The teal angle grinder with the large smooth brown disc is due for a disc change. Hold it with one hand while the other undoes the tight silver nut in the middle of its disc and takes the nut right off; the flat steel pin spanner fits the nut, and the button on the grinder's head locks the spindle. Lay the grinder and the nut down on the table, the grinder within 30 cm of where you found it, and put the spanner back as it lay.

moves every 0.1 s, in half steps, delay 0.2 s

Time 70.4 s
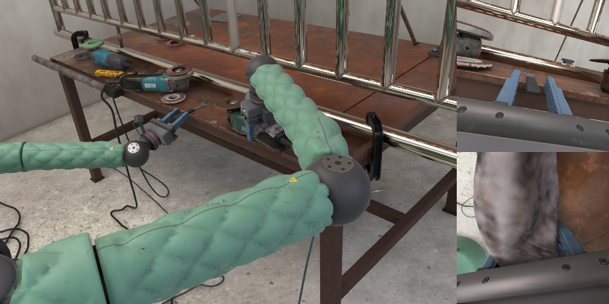C532 R508670536494597524590495544064e532621398 L446673595571478567569500428040e283665541

L499500497474500527500
L499498497474500527500
L499500497474500527500e512450520
L501498498474500527500
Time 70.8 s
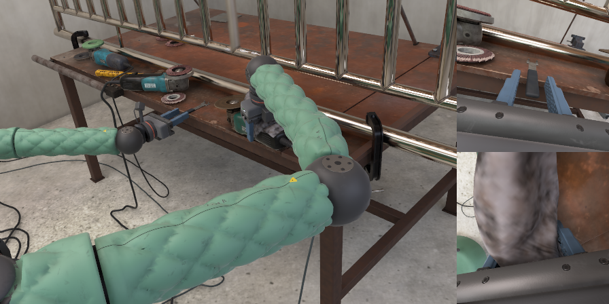C532 R508670536494597524590495544064e532621398 L445674595572505569569500428040e281654545

L501496498475500525500
L499500497475500525500
L499498497474500527500
L499496497474500527500
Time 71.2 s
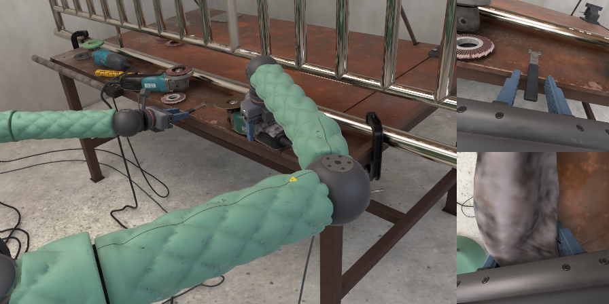C532 R508670536494597524590495544064e532621398 L445674595568531566570500428040e283644548

L500496496474500527500
L498496495473500526500e538472518
L497498496474500524500
L496496495475500525500
